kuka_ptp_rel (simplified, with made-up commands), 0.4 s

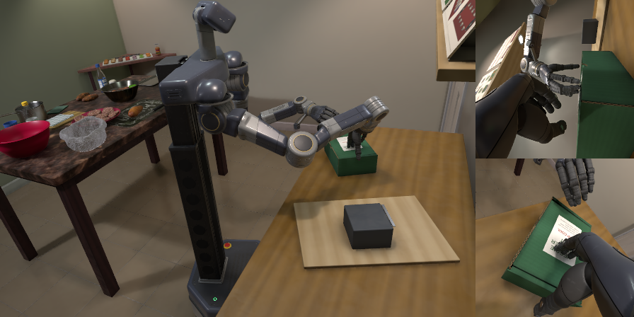R joints 12 72 -60 49 90 -88 -64, 562 -27 99, -5 -4 -100, -13 99 -4, 96, tips 15 -8 124, 21 101 126, 4 104 125, -13 102 122, -28 100 104. L joints 75 20 -64 97 98 -65 -123, 515 156 121, 83 -38 -41, 16 87 -47, 20, tips 15 -29 125, 21 -64 125, 4 -64 126, -12 -65 121, -28 -67 109. Torso joints 600. Base. Camera 343 -1227 752, -18 86 -48, 98 14 -11

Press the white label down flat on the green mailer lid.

R: GRIP(94.7)
R: SET_middle({middle_x 0.2, middle_y -1.5, middle_z -0.3})
L: PTP_REL {A1 4.55, A2 5.36, A3 -1.24, A4 3.81, A5 -6.96, A6 0.18, A7 22.38}
